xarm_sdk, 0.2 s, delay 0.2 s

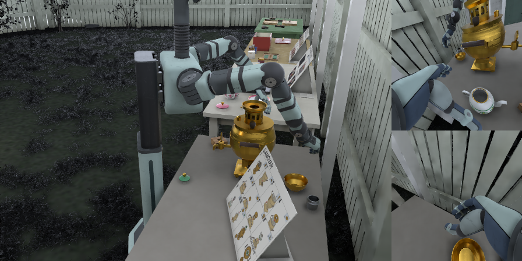R 587 -200 860, 7 66 -75, 92 -33 -21, 23, tips 13 21 104, 17 57 105, 3 57 105, -10 58 102. L 478 194 879, -43 -26 -87, -41 91 -6, 81, tips 13 28 92, 18 -106 93, 3 -107 94, -10 -107 91. Base. Camera -129 -1478 1611, 15 89 -44, 99 -16 0
right.set_servo_cartesian([587.5, -200.1, 859.6, -164.5, -39.4, 60.5])
right.set_gripper_position(245)
right.move_thumb(13.1, 21.4, 104.4)
right.move_index(17.2, 57.2, 105.2)
right.move_middle(3.1, 57.2, 105.1)
right.move_ring(-10.4, 57.6, 102.3)
left.set_servo_cartesian([478.0, 194.3, 878.9, -175.8, -29.8, -157.7])
left.set_gripper_position(850)
left.move_thumb(12.8, 27.9, 92.3)
left.move_index(17.8, -106.1, 92.7)
left.move_middle(3.4, -106.8, 94.3)
left.move_ring(-10.5, -107.0, 91.1)
base.move(0.0, 0.0, 0.0)

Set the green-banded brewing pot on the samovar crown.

right.set_servo_cartesian([587.4, -200.7, 859.6, -164.5, -39.4, 60.5])
right.set_gripper_position(241)
right.move_thumb(13.7, 21.6, 104.3)
right.move_middle(3.1, 57.3, 105.2)
right.move_ring(-10.4, 57.7, 102.4)
left.set_servo_cartesian([460.6, 173.2, 823.4, -177.9, -18.6, -168.1])
left.move_thumb(12.8, 28.2, 92.1)
left.move_index(17.8, -106.3, 92.6)
left.move_middle(3.4, -107.2, 94.5)
left.move_ring(-10.6, -107.3, 90.9)
base.move(-0.1, 0.1, 0.0)
